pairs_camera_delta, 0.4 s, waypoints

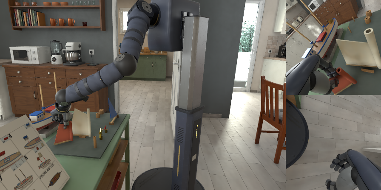R 360 291 1590, 50 86 -5, -56 36 75, 31, tips 15 24 124, 21 70 125, 4 70 125, -12 70 122, -28 73 110. L -403 161 1002, -5 94 33, 58 30 -76, 0, tips 15 -40 123, 24 -53 125, 6 -53 125, -10 -40 63, -21 -39 57. Base. Camera 1286, 1 -96 -27

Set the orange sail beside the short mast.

R: position x=+0 y=+0 z=+0 grip=+1 thumb thumb_x=+0 thumb_y=+0 thumb_z=+0 index index_x=+0 index_y=+0 index_z=+0 middle middle_x=+0 middle_y=+0 middle_z=+0 ring ring_x=+0 ring_y=+1 ring_z=+0 little little_x=+0 little_y=+0 little_z=+0 | L: position x=+0 y=-24 z=-7 rotation rx=+0.0 ry=-0.1 rz=-0.1 thumb thumb_x=+1 thumb_y=-12 thumb_z=-5 index index_x=-1 index_y=+6 index_z=-2 middle middle_x=-1 middle_y=+5 middle_z=-3 ring ring_x=+0 ring_y=+0 ring_z=-4 little little_x=+0 little_y=-1 little_z=-3 | base forward=+0 left=+0 turn_left=+0.0
